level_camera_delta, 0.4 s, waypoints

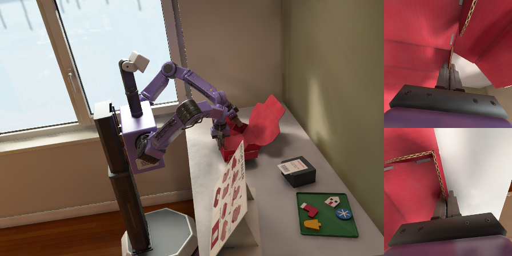R 25 985 1503, -6 100 0, -99 -6 -13, 7. L 150 948 1670, 49 87 8, -13 -2 99, 6. Base. Camera 1825, -7 49 87, 99 13 0

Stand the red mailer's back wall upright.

R548502496499504500493 L515525490505505450494 B500500500
